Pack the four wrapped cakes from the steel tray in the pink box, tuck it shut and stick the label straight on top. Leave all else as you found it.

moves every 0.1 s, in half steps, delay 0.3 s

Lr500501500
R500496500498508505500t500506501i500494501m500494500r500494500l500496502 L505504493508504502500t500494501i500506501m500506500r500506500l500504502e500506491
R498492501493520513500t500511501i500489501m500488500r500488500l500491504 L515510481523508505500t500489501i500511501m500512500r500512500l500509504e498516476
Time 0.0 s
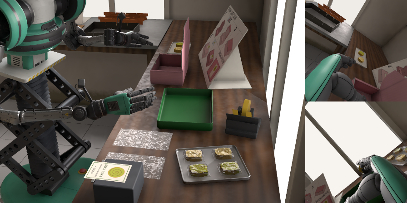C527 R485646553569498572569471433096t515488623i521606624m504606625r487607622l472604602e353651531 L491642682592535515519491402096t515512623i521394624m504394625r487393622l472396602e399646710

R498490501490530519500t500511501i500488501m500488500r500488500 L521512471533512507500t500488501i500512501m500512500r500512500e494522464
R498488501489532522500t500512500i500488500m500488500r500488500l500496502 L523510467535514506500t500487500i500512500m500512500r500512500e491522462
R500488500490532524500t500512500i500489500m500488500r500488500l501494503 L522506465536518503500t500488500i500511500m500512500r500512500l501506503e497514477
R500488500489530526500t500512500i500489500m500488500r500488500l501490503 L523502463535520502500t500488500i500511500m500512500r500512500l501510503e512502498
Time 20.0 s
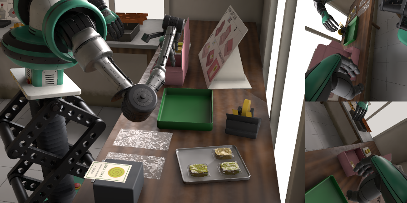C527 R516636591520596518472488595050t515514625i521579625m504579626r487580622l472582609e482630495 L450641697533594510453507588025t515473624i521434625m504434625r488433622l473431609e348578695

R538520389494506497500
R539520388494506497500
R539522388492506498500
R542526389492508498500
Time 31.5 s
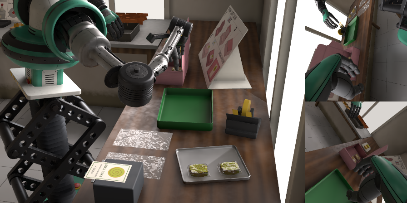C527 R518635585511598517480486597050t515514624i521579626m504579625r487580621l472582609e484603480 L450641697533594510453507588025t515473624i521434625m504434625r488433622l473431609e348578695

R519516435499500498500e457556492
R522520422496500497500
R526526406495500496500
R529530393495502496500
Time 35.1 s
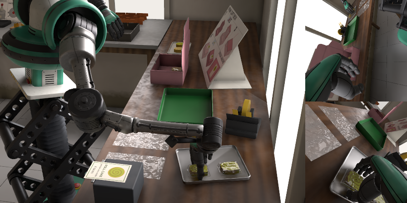C527 R529675479503600502492499600050t515514624i521579626m504579625r487580621l472582609e454621473 L450641697533594510453507588025t515473624i521434625m504434625r488433622l473431609e348578695

Rt500505500i500495500m500495500r500495500l500496500
Rt500504500r500496500l500496500
Rt500504500
Rt500501500i500498500r500496500l500496500
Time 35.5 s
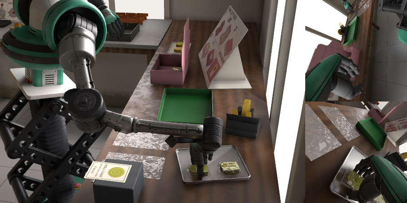C527 R529675478503600501492499600041t515517624i521574626m504574626r487575621l472577609e454621473 L450641697533594510453507588025t515473624i521434625m504434625r488433622l473431609e348578695

Rt500502500i500497500r500493500l500493500
R501496502m500499500
R500468504502500499500l500495500
R500438516t500503500m500498500r500497500
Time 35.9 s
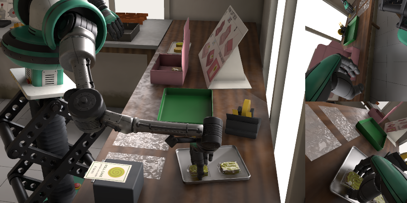C527 R529675479503600501492499600039t515518625i521572626m504572626r487570621l472572610e454621473 L450641697533594510453507588025t515473624i521434625m504434625r488433622l473431609e348578695

R498434551504494495500i500498500
R498450588507488492500l500499500
R498464610509486491500t500503499i500497499m500498499r500498500l500498500e489514506
R497468616510488493500t500504499r500498500
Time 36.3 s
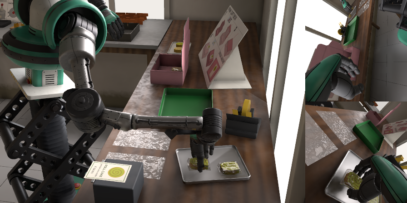C527 R529665485506600504489497599037t515519625i521570626m504570626r487565622l472567610e453621473 L450641697533594511453506588025t515473624i521434625m504434625r488433622l473431609e348578695

R492470616510488493500m500498500
R491472614509488491500
R489474615509490491500
R486478617508492493500e508508507
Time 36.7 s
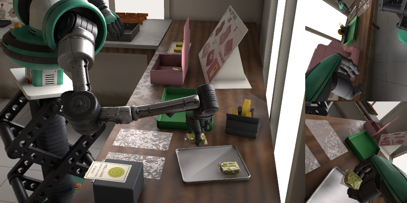C527 R528659506510599509481493598034t515520624i521568625m504569625r487564622l472565610e451624474 L450641697533594510453506588025t515473624i521434625m504434625r488433622l473431609e348578695

R484480618508492493500e512504505
R483482616508492493500
R481482617508494493500t500502500
R481484617507496496500
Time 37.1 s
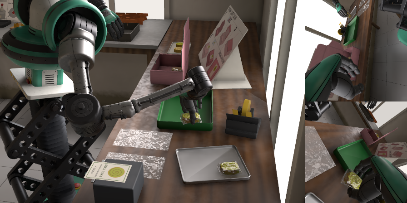C527 R525654533515598514473490596033t515520624i521568625m504569626r487564622l472565610e452625475 L450641697533594510453506588025t515473624i521434625m504434625r488433622l473431609e348578695

R480486618507498496500
R477488617507498496500
R477490617504498495500e550486509
R477492617504500495500e561478512
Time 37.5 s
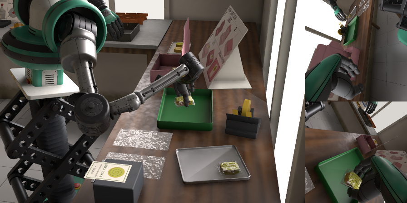C527 R521651556517597518470487595033t515520624i521568625m504568626r487564622l472565610e458626477 L450641697533594511453506588025t515473624i521434625m504434625r488433622l473431609e348578695

R475494618e568480520
R475494618504502498500e569496535
R477496617504504498500e566516555
R477498617503506501500e556540574
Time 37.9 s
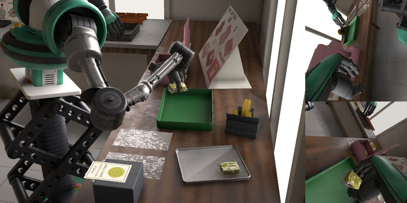C527 R516650580519596520470487594033t516520624i521568625m504568626r487564622l472565610e470622480 L450641697533594511453506588025t515473624i521434625m504434625r488433622l473431609e348578695

R475500618503508501500e548554592
R476500620501510502500e541558605
R479502621499512503500
R480502622499514503500
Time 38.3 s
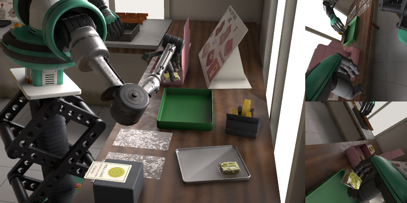C527 R512650601519596519473486595033t516520624i521568625m504568626r487564622l472565610e482628494 L450641697533594511453506588025t515473624i521434625m504434625r488433622l473431609e348578695

R482504621496516502500
R483504620495518503500
R489506622494522506500
R493508622493526508500
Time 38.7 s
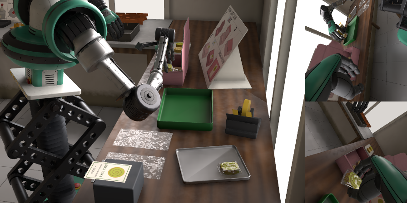C527 R508651625519597516482488598033t516520624i521568625m504568626r487564622l472565610e489637519 L450641697533594511453506588025t515473624i521434625m504434625r488433622l473431609e348578695

R502510622490530510500
R506508613489530508500
R505504572493520504500e502478576
R502502529498510501500e505488527
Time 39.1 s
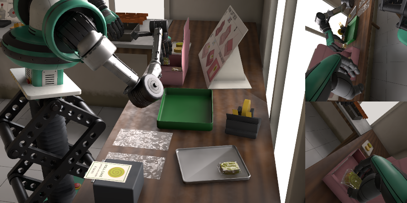C527 R506652649514599507500493600033t516520624i521568625m504568626r487564622l472565610e490638545 L450641697533594511453506588025t515473624i521434625m504434625r488433622l473431609e348578695

Re503496501
hold
hold
hold
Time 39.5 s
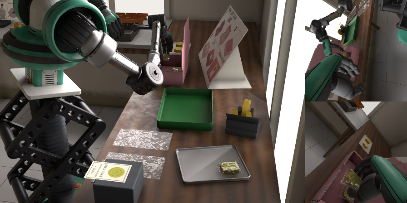C527 R506653658512599502510497599033t516520624i521568625m504568626r487564622l472565610e491635555 L450641697533594510453507588025t515473624i521434625m504434625r488433622l473431609e348578695

R501540502
R501576502
R496592502
R494578501r500499500
